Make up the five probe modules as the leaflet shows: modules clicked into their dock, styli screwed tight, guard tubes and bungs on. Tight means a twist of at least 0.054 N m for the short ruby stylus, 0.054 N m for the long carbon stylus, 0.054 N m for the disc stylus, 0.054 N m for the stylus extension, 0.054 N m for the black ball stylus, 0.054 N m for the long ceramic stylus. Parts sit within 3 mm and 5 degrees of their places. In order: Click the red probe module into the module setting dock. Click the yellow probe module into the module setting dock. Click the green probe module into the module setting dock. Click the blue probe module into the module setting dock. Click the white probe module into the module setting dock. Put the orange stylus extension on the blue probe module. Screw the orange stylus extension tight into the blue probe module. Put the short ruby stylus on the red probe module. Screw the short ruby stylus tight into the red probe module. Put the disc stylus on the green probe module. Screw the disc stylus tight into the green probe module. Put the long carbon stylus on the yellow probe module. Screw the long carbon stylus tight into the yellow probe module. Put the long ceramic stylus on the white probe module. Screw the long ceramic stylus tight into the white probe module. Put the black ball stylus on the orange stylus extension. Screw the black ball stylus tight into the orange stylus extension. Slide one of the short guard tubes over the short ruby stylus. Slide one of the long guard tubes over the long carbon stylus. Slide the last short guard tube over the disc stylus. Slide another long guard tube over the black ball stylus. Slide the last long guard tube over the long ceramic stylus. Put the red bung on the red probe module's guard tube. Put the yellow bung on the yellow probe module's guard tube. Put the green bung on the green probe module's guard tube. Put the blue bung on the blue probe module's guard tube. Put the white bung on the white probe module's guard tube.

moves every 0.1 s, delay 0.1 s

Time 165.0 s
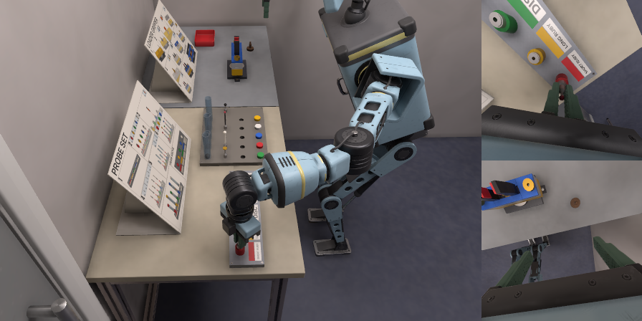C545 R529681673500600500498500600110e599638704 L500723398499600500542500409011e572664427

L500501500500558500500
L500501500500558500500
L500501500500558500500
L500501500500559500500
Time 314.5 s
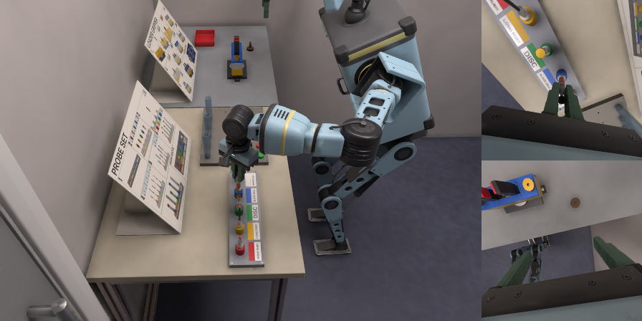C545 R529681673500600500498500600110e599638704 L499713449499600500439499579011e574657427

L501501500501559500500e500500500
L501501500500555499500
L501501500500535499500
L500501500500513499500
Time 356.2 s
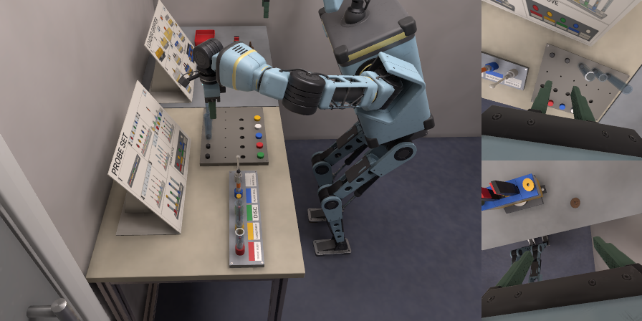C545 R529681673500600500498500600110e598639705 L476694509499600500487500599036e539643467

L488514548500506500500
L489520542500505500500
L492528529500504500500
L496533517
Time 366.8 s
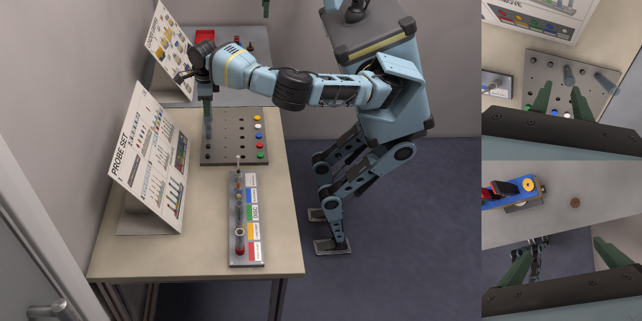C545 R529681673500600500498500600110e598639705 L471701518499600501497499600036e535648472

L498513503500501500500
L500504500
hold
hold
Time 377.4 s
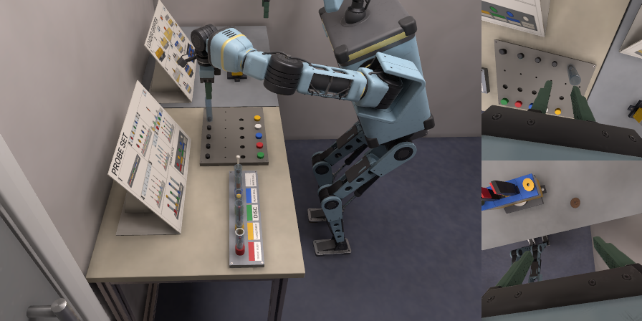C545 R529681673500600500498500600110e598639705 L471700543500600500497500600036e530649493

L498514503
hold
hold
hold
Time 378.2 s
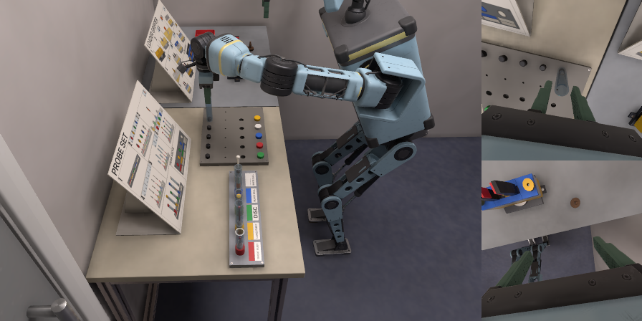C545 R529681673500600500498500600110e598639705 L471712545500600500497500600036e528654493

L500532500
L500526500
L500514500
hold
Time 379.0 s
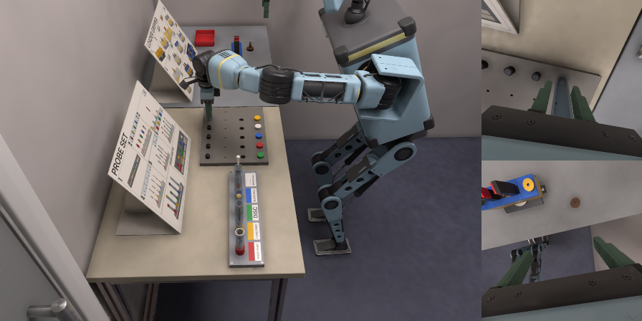C545 R529681673500600500498500600110e598639705 L471725545499600500498500600036e528660493

hold
hold
hold
L500498500
L500488500
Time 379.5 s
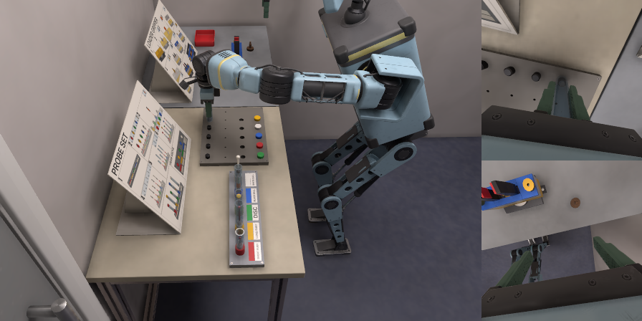C545 R529681673500600500498500600110e598639705 L471725545500600500498500600025e528660493

L500476498
L502463492
L506458483
L511463471
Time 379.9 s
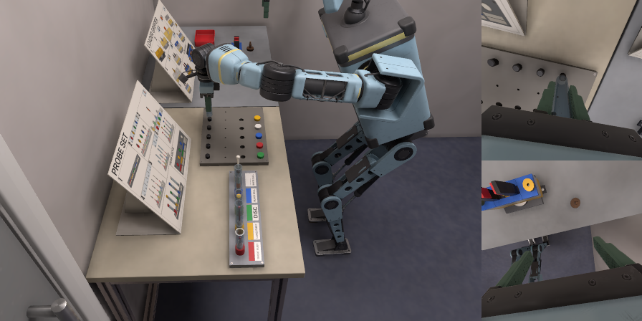C545 R529681673500600500498500600110e598639705 L471713543499600500498500600025e529652489

L514474460
L516482453e517485455
L517487451500500500500
L518489451
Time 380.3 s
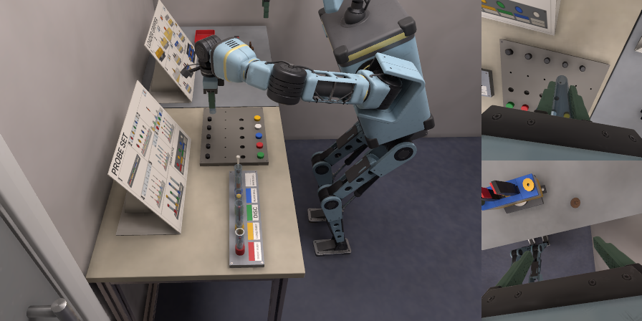C545 R529681673500600500498500600110e598639705 L477702525499600500498500600025e536646470

L518490451
L517489451
L517489451e526497464
L518489451e528497466
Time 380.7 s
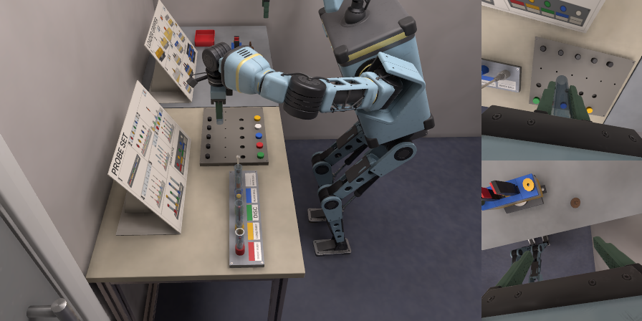C545 R529681673500600500498500600110e598639705 L485698504499600500498500600025e547645453

L518488451e529499468
L518489451e529502470
L517489451e530504472
L517491451e529505475
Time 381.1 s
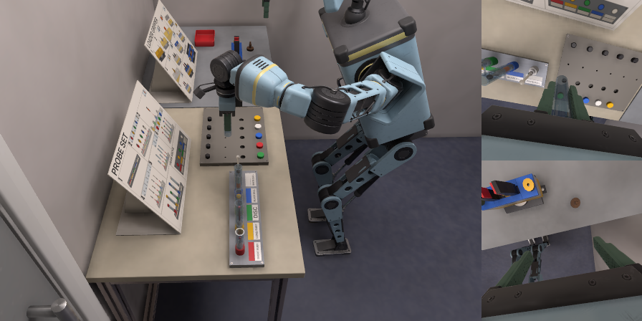C545 R529681673500600500498500600110e598639705 L492693483499600501498499600025e560645439

L516495454500499499500e526506479
L511503470
L506514485
L501512496
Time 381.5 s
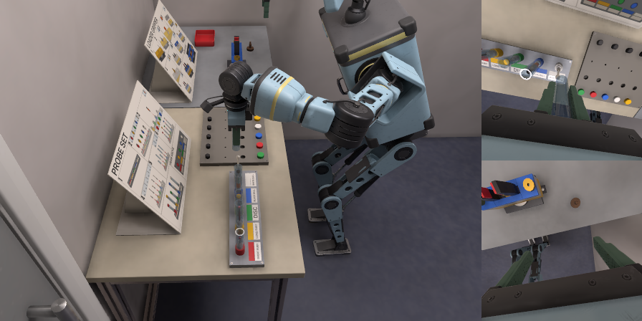C545 R529681673500600500498500600110e598639705 L498693467499600501497499600025e568649432

hold
hold
hold
L500513500
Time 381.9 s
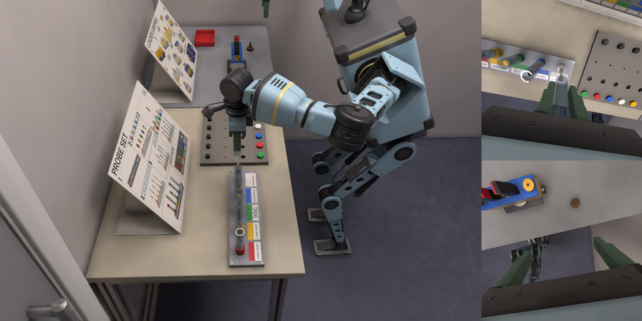C545 R529681673500600500498500600110e598639705 L498695466500600501497499600025e568649432

L500526500
L501535500
L501537500
L501534500
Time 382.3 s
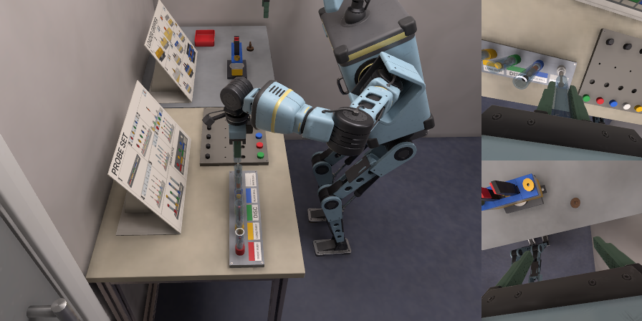C545 R529681673500600500498500600110e598639705 L498706466500600501497499600025e568654431

L500526500
L500514500
hold
hold
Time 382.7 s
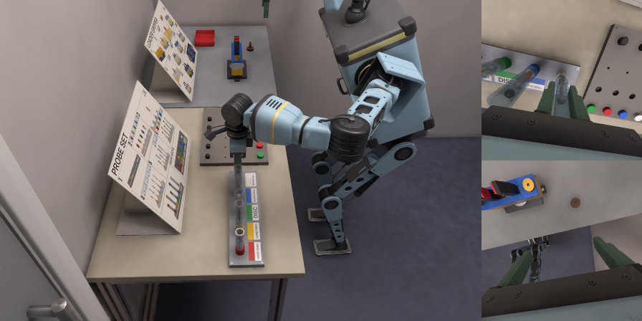C545 R529681673500600500498500600110e598639705 L498716466500600501497499600025e568657431

hold
L500501500
L501503500
L501503500e501498500
L500502500e501497500
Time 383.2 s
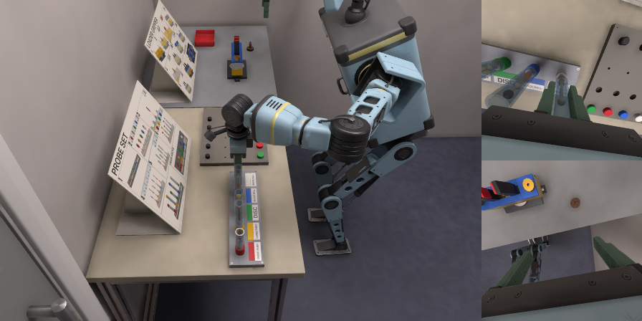C545 R529681673500600500498500600110e598639705 L499717466500600501497499600025e568657430

hold
hold
hold
L501501500
hold
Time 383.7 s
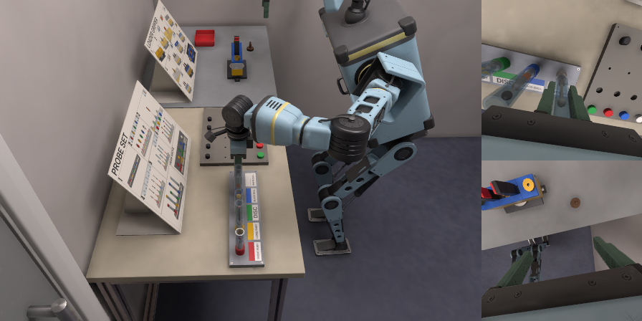C545 R529681673500600500498500600110e598639705 L499717466499600501497499600025e568656431

hold
hold
L500501500
hold
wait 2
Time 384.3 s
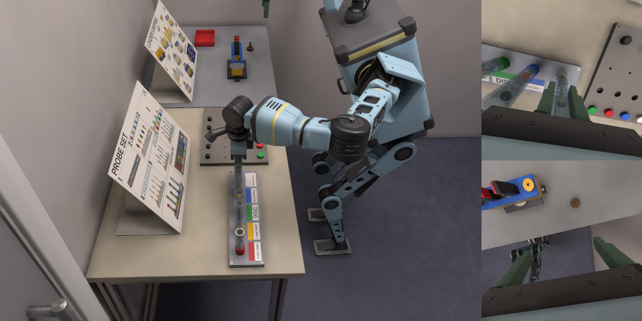C545 R529681673500600500498500600110e598639705 L499717466499600501497499600025e568656430

L500503500
L500506500
L500505500
L500502500500501500514
L500501500500501500511
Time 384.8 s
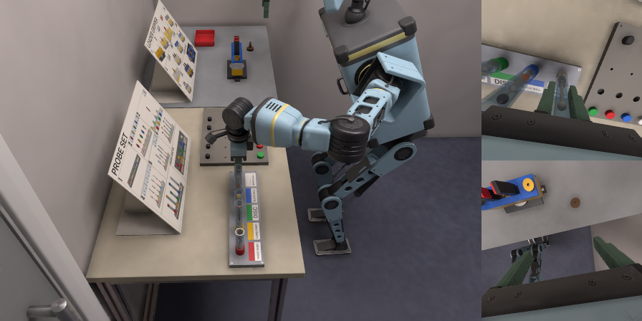C545 R529681673500600500498500600110e598639705 L499719466499600501497499600025e568657430

L500501500500500500500
hold
L500498500
L500487500
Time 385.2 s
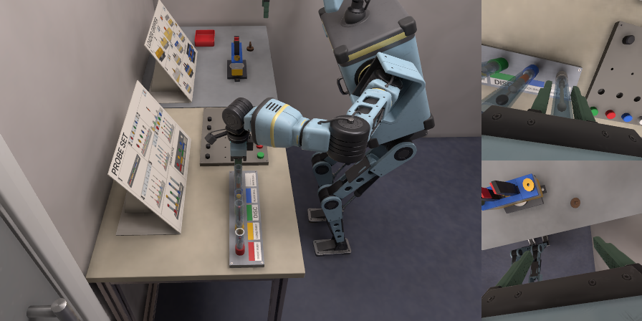C545 R529681673500600500498500600110e598639705 L499719466500600501498499600036e568657430

L500474500
L500460500
L500452500
L500448503e500480505
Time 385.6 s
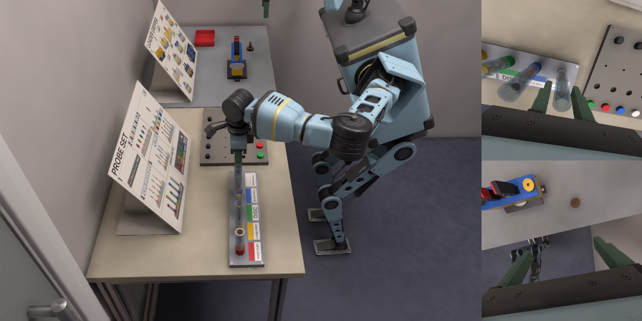C545 R529681673500600500498500600110e598639705 L499706466499600501498499600036e568653431

L503453507e500478506
L509475520e499488504
L516501533e497496503
L518521539
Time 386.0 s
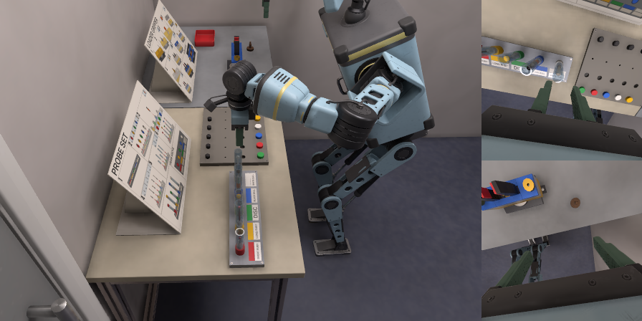C545 R529681673500600500498500600110e598639705 L502691472499600501498499600036e568647433

L517529538
L517534536
L517534536
L518534536
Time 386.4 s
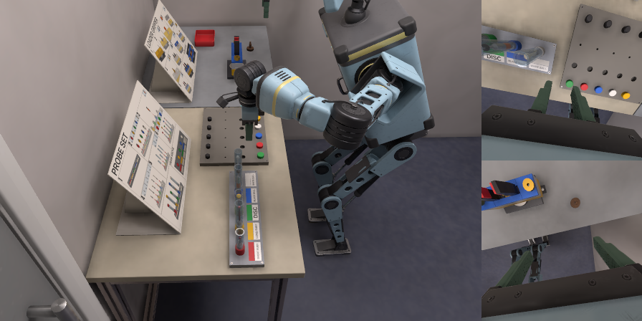C545 R529681673500600500498500600110e598639705 L509704488500600500497500600036e564650434

L517534536
L516535534e483504512
L515534531
L510529520
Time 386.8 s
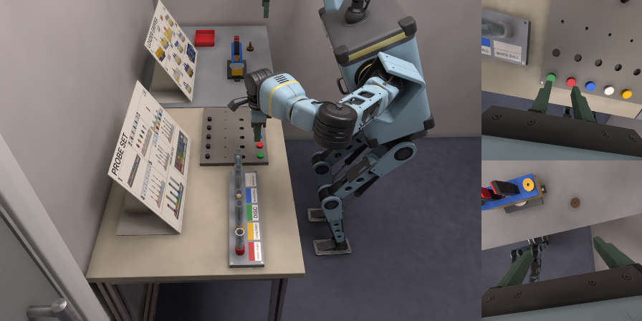C545 R529681673500600500498500600110e598639705 L516719503500600500497500600036e557652439

L504523509
L501513502
hold
hold
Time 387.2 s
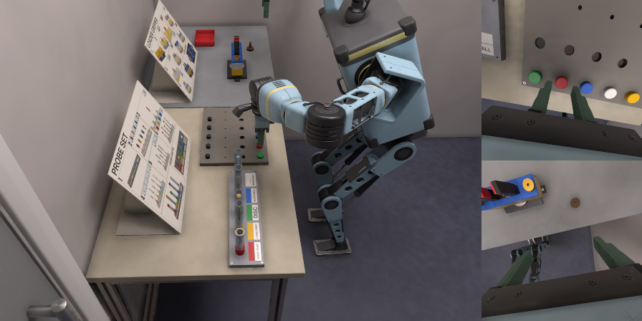C545 R529681673500600500498500600110e598639705 L518727507500600500497500600036e555655440

L500500500
L500501500
L499507500
L499513499
L499514499
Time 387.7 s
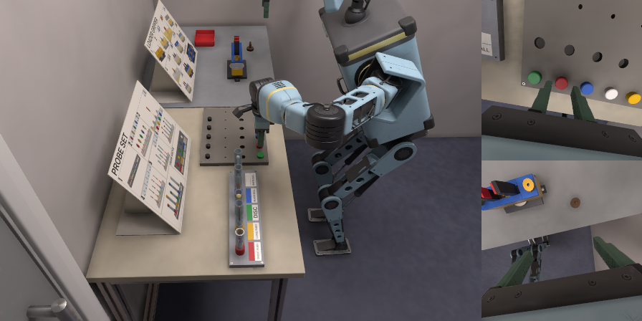C545 R529681673500600500498500600110e598639705 L518729507500600500497500600036e554657441

L499511500
L500506500
L500502500
hold
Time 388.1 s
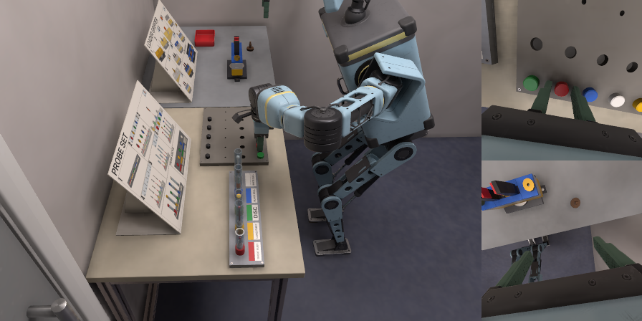C545 R529681673500600500498500600110e598639705 L518733507500600500497500600036e554658441

L500500500500500500465
hold
hold
hold
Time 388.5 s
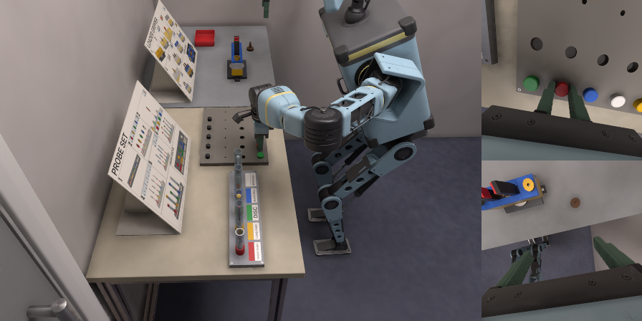C545 R529681673500600500498500600110e598639705 L518733507500600500497500600024e554658441

L500498500
L500486500
L500472500
L500457499e508478498
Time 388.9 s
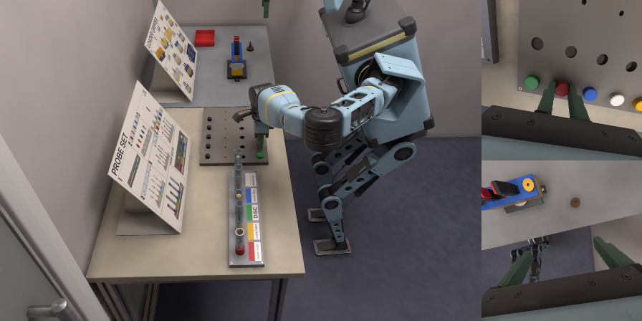C545 R529681673500600500498500600110e598639705 L518729507500600501497499600024e555656440

L499450496
L497450484500497500500
L495458470500494499500
L493473457500491499500
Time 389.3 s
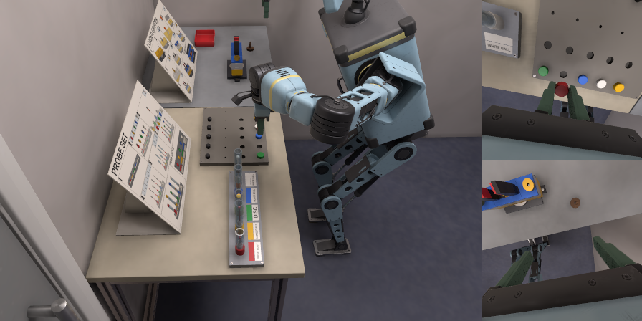C545 R529681673500600500498500600110e598639705 L517709502499600501495499600024e562649436

L492486450500489500500e527504481
L492492446499489500500e527506482
L491493445499489500500e526506484
L491495445499489500500
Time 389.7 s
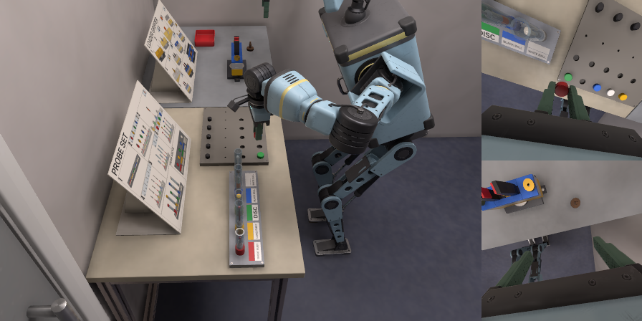C545 R529681673500600500498500600110e598639705 L514702481500600501479499598024e573651429

L491494445499488500500
L492495445499488500500
L491494445499489500500
L491494445500489500500
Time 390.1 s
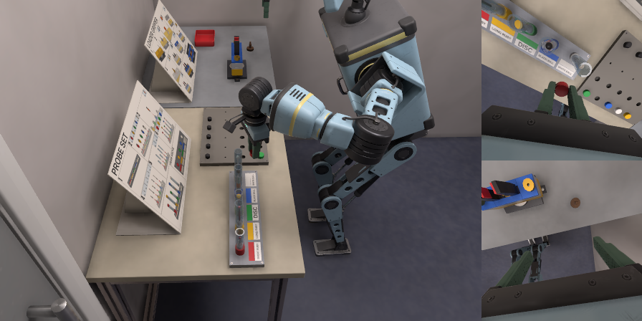C545 R529681673500600500498500600110e598639705 L510700457500600501463499593024e580655425

L491494446500489501500e508501497
L491495445499488501500e503498499
L491494445499489500500
L491494445499489500500
